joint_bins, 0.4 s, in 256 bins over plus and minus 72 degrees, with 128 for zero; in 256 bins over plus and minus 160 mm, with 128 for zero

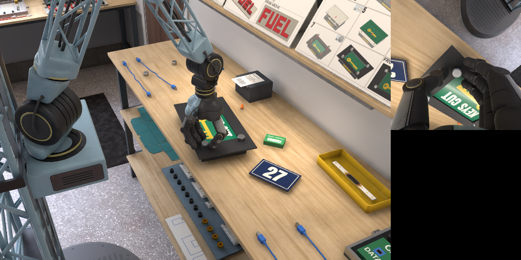R joints 36 21 36 134 -24 31 -109, 507 -34 80, 0 0 -100, -61 79 -1, 31, tips 0 -28 176, 30 26 178, 0 26 178, -30 25 178. Torso joints 487. Camera 98 -1019 869, 29 77 -57, 93 -37 -2

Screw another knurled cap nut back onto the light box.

139 132 141 128 118 131 84 37 128 132 128 128 123 128 128 125 128 128 123 128 128
